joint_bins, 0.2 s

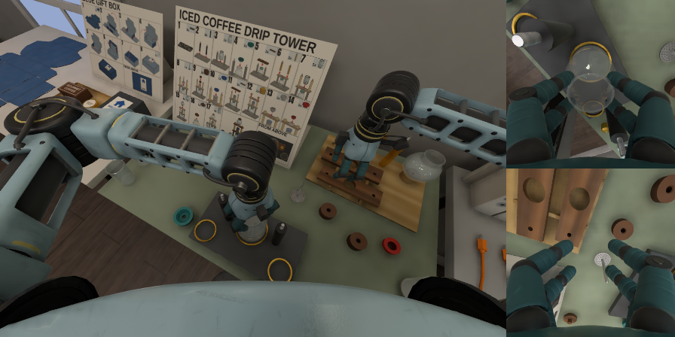R joints 78 65 -81 121 -96 91 66, 404 -240 890, -1 0 -100, -98 17 0, 39, tips 18 -28 131, 19 28 131, -19 27 131, -19 -27 131. L joints 81 20 -91 127 -99 92 47, 277 4 882, 0 0 -100, 50 -87 0, 37, tips 19 26 130, 19 -26 131, -19 -27 131, -19 27 131. Torso joints 650. Base. Head 0 58. Camera 122 -1 1336, 53 0 -85, 0 -100 0

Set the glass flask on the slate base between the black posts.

128 128 128 128 128 128 128 90 128 128 128 128 128 128 128 128 128 128 128 128 127 128 127 128 126 127 128 50 128 128 128 128 128 128 128 128 128 128 128 128 128 128 128 128 128 128
